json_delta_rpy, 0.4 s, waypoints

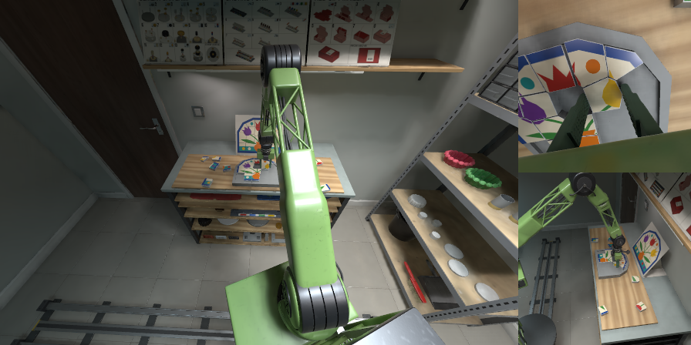R 824 -175 929, 0 0 -100, -37 -93 0, 53. Base. Camera 16 167 1740, 67 -24 -70, -34 -94 0

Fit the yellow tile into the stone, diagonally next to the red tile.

{"arm": {"position": {"x": 0.0, "y": 0.0, "z": -1.0}, "grip": 0.66}, "base": {"forward": 0.1, "left": 0.1, "turn_left": 0.0}}
